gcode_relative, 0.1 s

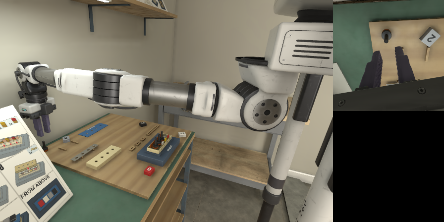R 943 72 98, -1 0 -100, 19 -98 0, 22. Base. Camera 275 495 450, 35 -87 -36, -92 -39 5

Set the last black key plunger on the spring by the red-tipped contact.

G91 G1 X0.8 Y0.7 Z-4.3
